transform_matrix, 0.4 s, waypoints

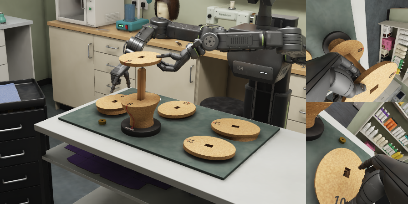R 554 -433 958, 1 0 -100, 99 -17 1, 60, tips 13 -10 103, 13 89 104, 5 37 62, -8 34 55, -18 33 50. L 653 -159 1158, 51 -85 12, -22 0 97, 8, tips 13 -27 105, 17 -49 105, 3 -46 105, -10 -44 102, -23 -45 92. Base. Camera 1923 733 1591, -76 -54 -36, -59 81 2
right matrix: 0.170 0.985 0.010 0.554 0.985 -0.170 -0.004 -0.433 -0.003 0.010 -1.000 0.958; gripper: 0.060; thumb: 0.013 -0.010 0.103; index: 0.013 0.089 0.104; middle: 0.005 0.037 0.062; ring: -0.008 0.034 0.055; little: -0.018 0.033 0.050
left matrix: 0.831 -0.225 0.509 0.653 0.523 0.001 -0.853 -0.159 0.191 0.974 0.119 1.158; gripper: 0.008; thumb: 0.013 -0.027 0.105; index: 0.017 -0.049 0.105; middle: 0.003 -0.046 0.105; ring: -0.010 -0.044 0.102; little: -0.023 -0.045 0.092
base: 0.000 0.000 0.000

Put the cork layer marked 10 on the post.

right matrix: 0.169 0.986 0.009 0.542 0.986 -0.169 -0.001 -0.416 0.001 0.009 -1.000 0.913; middle: 0.005 0.036 0.062; little: -0.017 0.033 0.050
left matrix: 0.827 -0.246 0.506 0.654 0.520 -0.009 -0.854 -0.157 0.215 0.969 0.120 1.130; gripper: 0.000; thumb: 0.011 -0.042 0.100; index: 0.017 -0.042 0.103; middle: 0.003 -0.041 0.103; ring: -0.010 -0.043 0.102
